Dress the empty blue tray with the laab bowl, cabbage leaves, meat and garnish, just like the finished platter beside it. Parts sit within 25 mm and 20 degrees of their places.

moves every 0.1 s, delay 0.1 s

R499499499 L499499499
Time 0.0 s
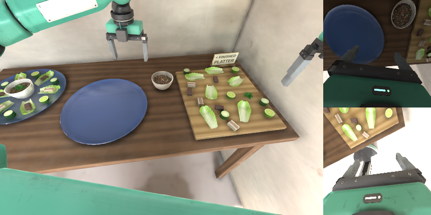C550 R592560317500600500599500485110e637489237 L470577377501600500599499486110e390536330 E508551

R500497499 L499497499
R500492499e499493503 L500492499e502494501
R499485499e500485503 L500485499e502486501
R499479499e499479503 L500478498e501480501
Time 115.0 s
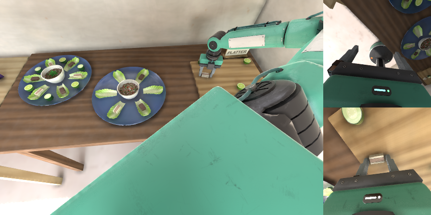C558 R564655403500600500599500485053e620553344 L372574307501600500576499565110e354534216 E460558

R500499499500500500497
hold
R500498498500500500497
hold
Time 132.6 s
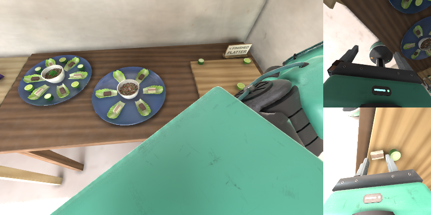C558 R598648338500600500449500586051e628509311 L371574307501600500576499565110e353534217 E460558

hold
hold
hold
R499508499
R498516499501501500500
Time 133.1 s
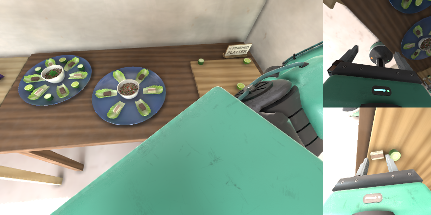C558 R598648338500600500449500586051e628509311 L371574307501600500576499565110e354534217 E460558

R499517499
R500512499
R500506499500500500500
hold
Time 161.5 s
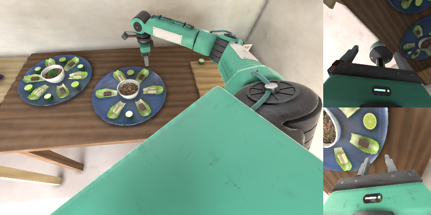C558 R482639415500600501482499598047e564586370 L372574307501600500576499565110e354534216 E460558

R564499512499502499500
R565498512500502499500
R565498512
R565498512500502500500
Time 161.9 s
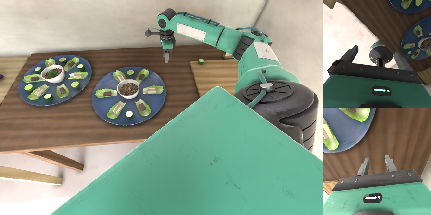C558 R509640420500600500485500599047e585581365 L372574307501600500576499565110e354534216 E460558

R565499513
R564499512500502500500
R563500512
R560503511501502500500
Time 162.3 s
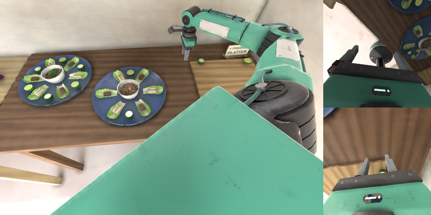C558 R537640426500600500488500599047e600573358 L372574307501600500576499565110e354534216 E460558

R552507509
R540511507500501499500
R526514505
R514513502
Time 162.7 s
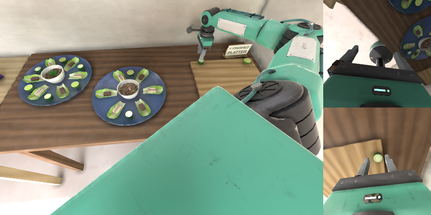C558 R559643431500600500490500599047e608568354 L372574307501600500576499565110e353534216 E460558

R505509499
R501503498
hold
hold
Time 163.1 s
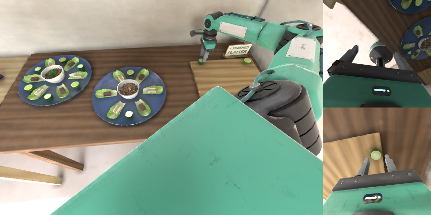C558 R563648432500600500490500599047e608569353 L372574307501600500576499565110e354534216 E460558

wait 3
R499498498
hold
R499498499
hold
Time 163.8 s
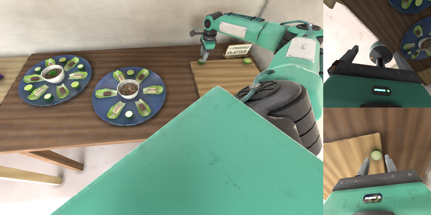C558 R562647432500600500490500599047e608569353 L372574307501600500576499565110e354534216 E460558

hold
R498502497
R496505496
R497510497
R499513498e495504503
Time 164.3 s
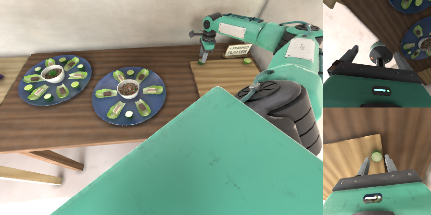C558 R561649431500600500490500599047e608570353 L372574307501600500576499565110e354534216 E460558

R500513498
R500508499
R500504499
hold
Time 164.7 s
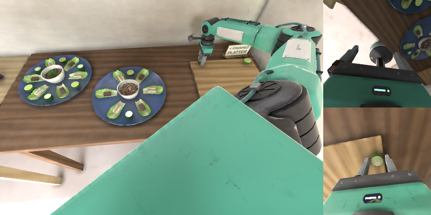C558 R561654431500600500490500599047e607571354 L372574307501600500576499565110e354534216 E460558

hold
R500498498500500500497
hold
R500498499501500500497
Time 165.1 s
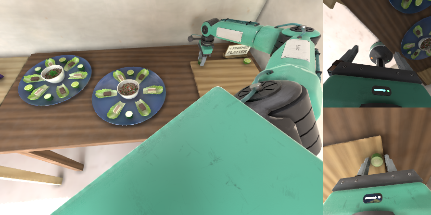C558 R561655431500600500490500599044e607571354 L372574307501600500576499565110e354534216 E460558

hold
R500499498500500500497
R500499498
R500499499500500500497
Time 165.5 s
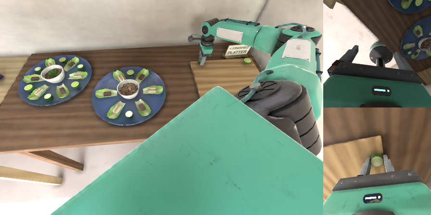C558 R561654431500600500490500599038e607571354 L372574307501600500576499565110e354534216 E460558

R500498499
R500498499500500500497
hold
R500497499
